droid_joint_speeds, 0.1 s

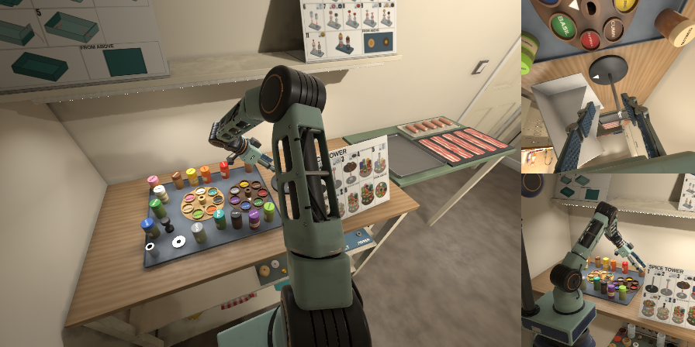R joints 17 46 29 92 -73 73 -48, 588 -164 1032, 6 -71 -70, 100 8 0, 60. Torso joints 434. Base. Head -20 43. Camera -2 106 1576, 69 -25 -68, -35 -94 0

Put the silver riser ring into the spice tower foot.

[-0.05, -0.26, 0.32, 0.49, 0.04, -0.14, 0.12, 0.57, -0.008, 0.000, 0.000, 0.00, 0.00, 0.00]
